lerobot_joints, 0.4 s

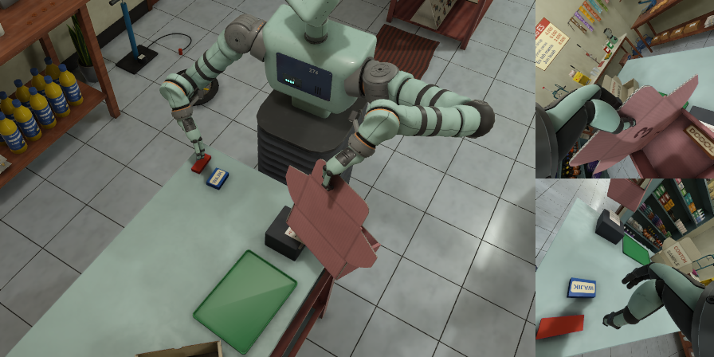R joints 21 37 4 131 108 -123 30, 391 -222 953, 0 0 -100, 57 82 0, 61, tips 13 2 105, 18 76 106, 3 76 105. L joints 94 94 -58 114 122 -78 46, 477 257 1197, 8 -4 -100, -90 42 -9, 0, tips 13 -33 104, 17 -44 106, 4 -44 104. Torso joints 249. Base. Camera 1180 462 2180, -52 -28 -80, -49 87 2
{"right_j1.pos": 21.3, "right_j2.pos": 37.3, "right_j3.pos": 3.8, "right_j4.pos": 130.6, "right_j5.pos": 108.5, "right_j6.pos": -123.3, "right_j7.pos": 29.8, "right_grip.pos": 76, "right_thumb_x.pos": 12.8, "right_thumb_y.pos": 2.0, "right_thumb_z.pos": 104.5, "right_index_x.pos": 17.8, "right_index_y.pos": 76.2, "right_index_z.pos": 105.7, "right_middle_x.pos": 3.5, "right_middle_y.pos": 76.1, "right_middle_z.pos": 105.4, "left_j1.pos": 94.4, "left_j2.pos": 93.8, "left_j3.pos": -57.9, "left_j4.pos": 114.1, "left_j5.pos": 121.7, "left_j6.pos": -77.9, "left_j7.pos": 45.9, "left_grip.pos": 0, "left_thumb_x.pos": 13.1, "left_thumb_y.pos": -33.2, "left_thumb_z.pos": 104.2, "left_index_x.pos": 17.5, "left_index_y.pos": -43.7, "left_index_z.pos": 105.6, "left_middle_x.pos": 3.9, "left_middle_y.pos": -44.0, "left_middle_z.pos": 103.8, "t1.pos": 249.4, "forward.pos": 0.0, "left.pos": 0.0, "turn_left.pos": 0.0}

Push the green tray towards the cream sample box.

{"right_j1.pos": 21.8, "right_j2.pos": 37.3, "right_j3.pos": 3.0, "right_j4.pos": 131.0, "right_j5.pos": 108.1, "right_j6.pos": -123.4, "right_j7.pos": 30.9, "right_grip.pos": 76, "right_thumb_x.pos": 12.9, "right_thumb_y.pos": 1.9, "right_thumb_z.pos": 104.5, "right_index_x.pos": 17.8, "right_index_y.pos": 76.1, "right_index_z.pos": 105.7, "right_middle_x.pos": 3.5, "right_middle_y.pos": 75.8, "right_middle_z.pos": 105.4, "left_j1.pos": 93.7, "left_j2.pos": 94.7, "left_j3.pos": -57.7, "left_j4.pos": 113.9, "left_j5.pos": 122.2, "left_j6.pos": -77.2, "left_j7.pos": 44.5, "left_grip.pos": 0, "left_thumb_x.pos": 14.8, "left_thumb_y.pos": -51.2, "left_thumb_z.pos": 96.3, "left_index_x.pos": 16.6, "left_index_y.pos": -32.3, "left_index_z.pos": 100.8, "left_middle_x.pos": 4.1, "left_middle_y.pos": -38.5, "left_middle_z.pos": 100.9, "t1.pos": 249.5, "forward.pos": 5.1, "left.pos": -65.2, "turn_left.pos": -2.3}
